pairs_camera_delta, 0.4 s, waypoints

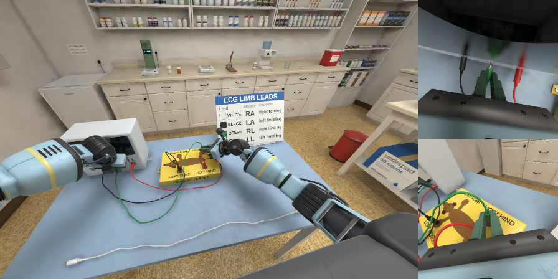R -33 49 728, -77 7 63, 49 -55 67, 11. L -423 138 644, -23 51 83, 97 2 25, 11. Base. Camera 571, 0 -78 -63

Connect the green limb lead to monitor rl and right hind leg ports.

R: position x=+0 y=+9 z=+9 rotation rx=+0.1 ry=+0.3 rz=-0.3 grip=-11 | L: position x=-1 y=-7 z=+8 rotation rx=+0.2 ry=+0.0 rz=+0.1 grip=-11 | base forward=+0 left=+0 turn_left=+0.0
